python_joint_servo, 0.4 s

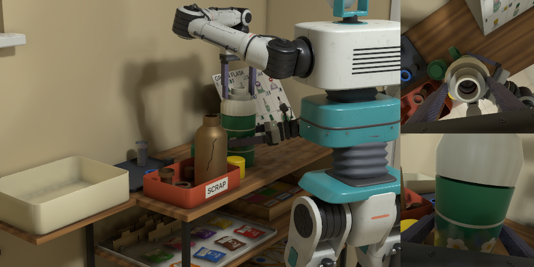R joints 43 19 -86 87 -63 -9 -70, 470 174 93, 44 88 -18, 89 -45 0, 123. L joints 109 36 -101 99 105 -88 66, 462 157 255, 0 0 -100, 8 -100 0, 94. Torso joints 397. Base. Camera -1477 1136 725, 88 -38 -27, -40 -92 0
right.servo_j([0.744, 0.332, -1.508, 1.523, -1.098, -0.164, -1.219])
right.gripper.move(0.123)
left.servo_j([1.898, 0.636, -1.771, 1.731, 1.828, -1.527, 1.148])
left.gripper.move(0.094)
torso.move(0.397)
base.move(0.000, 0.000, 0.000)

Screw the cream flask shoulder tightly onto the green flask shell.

right.servo_j([0.748, 0.333, -1.512, 1.526, -1.092, -0.168, -1.221])
right.gripper.move(0.113)
left.servo_j([1.923, 0.629, -1.813, 1.733, 1.845, -1.500, 1.612])
